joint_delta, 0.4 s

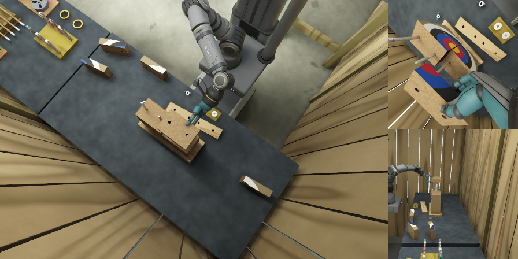R joints 71 44 117 121 -91 64 -103, 511 89 331, 100 -4 3, 3 -1 -100, 28, tips 13 17 104, 18 58 105, 3 58 105. Torso joints 494. Base. Camera 665 227 1296, -16 -11 -98, -60 80 0

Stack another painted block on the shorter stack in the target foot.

R477482403578403438621485t501521495i499486496m500493499 B500500500
